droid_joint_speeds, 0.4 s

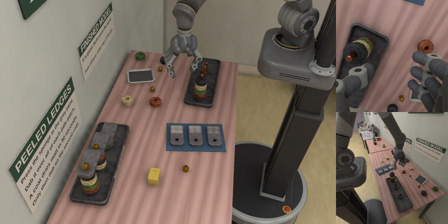R joints -39 27 -24 124 10 38 -39, 476 130 188, 0 0 -100, 88 48 0, 68, tips 0 -46 176, 30 44 178, 0 45 179, -30 44 178. Torso joints 912. Base. Camera 182 1253 1027, 22 -69 -69, -95 -32 2

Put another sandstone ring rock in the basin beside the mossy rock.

[0.13, 0.53, 0.11, -0.74, 0.01, 0.27, -0.03, 0.55, 0.000, 0.000, 0.000, 0.000, 0.000, 0.000, 0.000, 0.000, 0.000, 0.000, 0.000, 0.000, 0.001, 0.000, 0.000, 0.000]
